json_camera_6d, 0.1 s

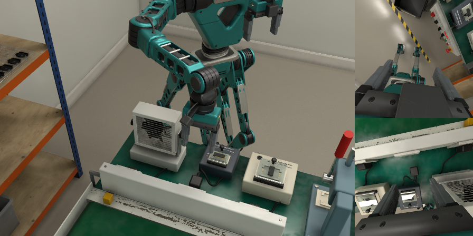R 60 73 1120, -5 82 58, -94 -23 25, 69. L 272 -279 1292, -1 75 66, -91 27 -31, 94. Camera 1741, 1 -75 -66
{"right": {"position": [0.060, 0.073, 1.120], "rotation": [-0.340, 0.529, -0.777, -0.939, -0.231, 0.254], "gripper": 0.069}, "left": {"position": [0.272, -0.279, 1.292], "rotation": [0.412, 0.606, -0.680, -0.911, 0.268, -0.313], "gripper": 0.094}}

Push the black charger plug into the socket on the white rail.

{"right": {"position": [0.057, 0.111, 1.140], "rotation": [-0.342, 0.580, -0.739, -0.939, -0.231, 0.253], "gripper": 0.063}, "left": {"position": [0.272, -0.278, 1.292], "rotation": [0.413, 0.606, -0.680, -0.911, 0.269, -0.313], "gripper": 0.094}}
